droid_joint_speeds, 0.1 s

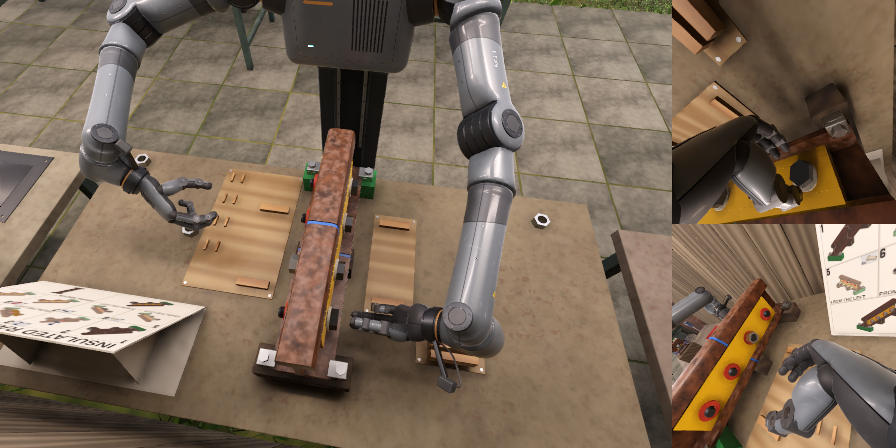R joints 3 71 -13 101 125 -66 15, 445 -269 154, -48 79 -39, 86 33 -40, 53, tips 16 12 123, 27 81 125, 6 82 125, -13 40 67. L joints 58 29 -42 35 113 -87 102, 656 103 117, -1 -100 1, 30 1 95, 51, tips 17 -13 124, 27 -80 125, 6 -80 125, -13 -40 67. Torso joints 696. Base. Camera 840 87 795, -51 -8 -86, -15 99 0

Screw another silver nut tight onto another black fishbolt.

[-0.62, 0.12, 0.64, 0.00, 0.12, -0.21, -1.25, 0.44, 0.000, 0.000, 0.000, 0.000, 0.000, 0.000, 0.000, 0.000, 0.000, 0.000, 0.000, 0.000, 0.11, -0.13, 0.03, -0.28, -0.05, -0.05, -0.10, 0.47, 0.000, 0.000, 0.000, 0.000, 0.000, 0.000, 0.000, 0.000, 0.000, 0.000, 0.000, 0.000, 0.001, 0.000, 0.000, 0.00]
